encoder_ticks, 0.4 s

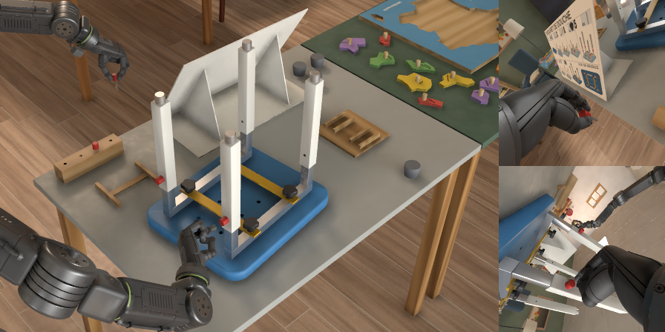R joints 45 69 -90 65 -140 -70 139, 532 -421 150, 99 14 -3, -12 96 27, 0, tips 18 37 67, 14 42 105, 5 37 63, -8 34 56, -18 33 50. L joints 79 30 -91 63 75 -44 16, 691 157 162, 1 0 -100, -93 38 -1, 8, tips 13 -27 104, 20 -46 105, 5 -49 105, -9 -36 47, -18 -35 43. Torso joints 703. Base. Camera -98 -1204 1203, 51 55 -66, 74 -67 1
2559,2837,1023,2784,460,1256,3625,0,18,37,67,14,42,105,5,37,63,-8,34,56,-18,33,50,2950,2390,1016,2760,2898,1552,2229,8,13,-27,104,20,-46,105,5,-49,105,-9,-36,47,-18,-35,43,703,0,0,2048

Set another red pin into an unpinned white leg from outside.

2538,2878,1023,2855,474,1264,3586,0,17,37,68,15,40,105,5,36,63,-8,33,56,-18,33,50,2962,2418,1013,2841,2838,1563,2311,0,13,-36,101,19,-44,104,5,-43,102,-9,-35,47,-18,-35,43,703,0,0,2048
